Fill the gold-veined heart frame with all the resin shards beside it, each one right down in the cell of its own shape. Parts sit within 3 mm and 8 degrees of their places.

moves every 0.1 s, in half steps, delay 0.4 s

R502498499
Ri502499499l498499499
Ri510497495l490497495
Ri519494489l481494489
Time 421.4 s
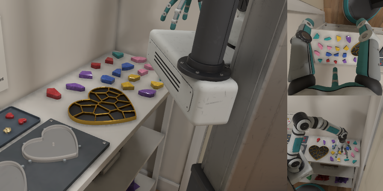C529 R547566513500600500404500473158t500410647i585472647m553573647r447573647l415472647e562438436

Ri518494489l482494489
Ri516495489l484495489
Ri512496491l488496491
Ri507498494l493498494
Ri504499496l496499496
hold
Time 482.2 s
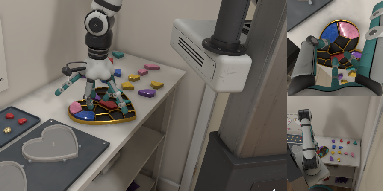C529 R479619455499600500512500599055t500465647i611464630m521529647r479528647l389464630e519463447

R543498593502422499500
R545498593502422499500
R545500591501422497500
R544498589501422497500
R543498591502422499500
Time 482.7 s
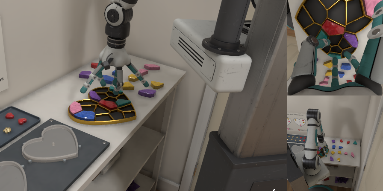C529 R489619480499600500444499583055t500465647i612463629m521529647r479528647l387463629e525462463

R543498593503422501500
R545498593502422499500
R545498593502420499500
R544498595502420499500
R547498597502420499500
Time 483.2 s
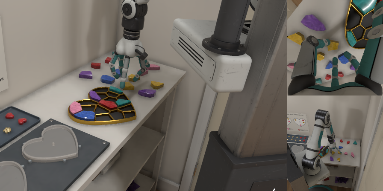C529 R501619505499600500403499526055t500465647i612463629m521529647r479528647l387463629e533463478

R547498597502418499500
R547500597502416499500
R545502597502418499500
R545506593502420499500
R540508584502422499500
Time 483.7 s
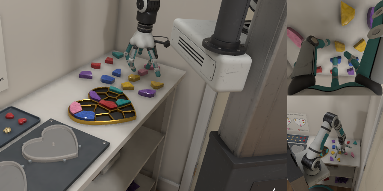C529 R513619531499600500412499453055t500465647i612463629m521529647r479528647l387463629e543467492

R531508561502440499500
R520506538502462499500
R510502518502480499500
hold
hold
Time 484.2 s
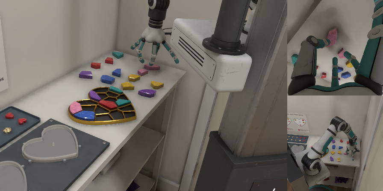C529 R523621554499600500462499407055t500465647i612463629m521529647r479528647l387463629e550475502

hold
hold
hold
hold
R503496497
hold
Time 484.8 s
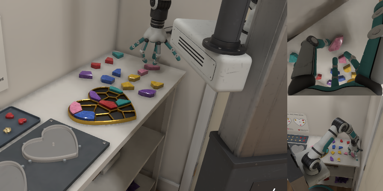C529 R524622556500600500471500404055t500465647i612463629m521529647r479528647l387463629e551476503

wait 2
R504516499t500504500m498496500r503496500
R503532497500502500500t500505500m497495500r504495500
R503536497t500505500m497495500r504495500
R503528497t500505500m496495500r504495500
R504516499t500505500m496495500r504495500
Rt500505500m496495500r504494500
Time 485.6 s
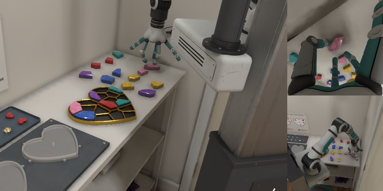C529 R524624556500600500470500405051t500467647i612463629m520527647r480527647l387463629e550478505

Rt500505500m496495499r504494499
Rt500505500m496495499r504494499
Rt500506500m497495500r504494499
Rt500503498m499498499r502498498
Rt500506497i498501502m497496498r504495497l503501503
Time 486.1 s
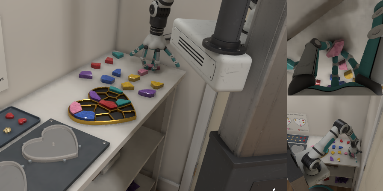C529 R524629556500600500470500405034t500475647i612463629m515520647r486520648l387463629e549481506

Rt500506496i496502504m497496496r504495496l506502505
R502496499i494502505m497496497
R501486497i494502505l506502505
R501476496500502500500i494502505l506502505
R496462487500510500500i494502505r503496498l506502505
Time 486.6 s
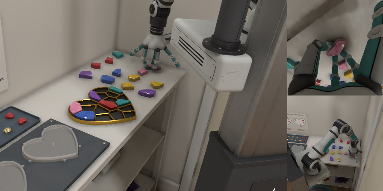C529 R524629556500600500470500405029t500477647i612464630m513518647r487517647l388463630e549481506

R488454474498524501500i494502504l506502504
R472460450501546502500i494502504
R459476427500566500500i493502504
R450488413498576501500l504502502
R446494408498580501500i495502503l505502503
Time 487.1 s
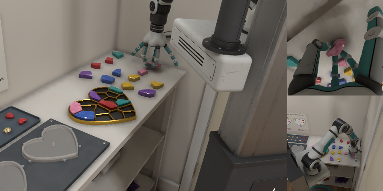C529 R523624554500600500465500407028t500477647i603467637m513518646r487517647l398466638e550475503

R448498405498580501500
R446498406500580500500
R446498406500582500500
R445498404498582501500
R448498405499580503500
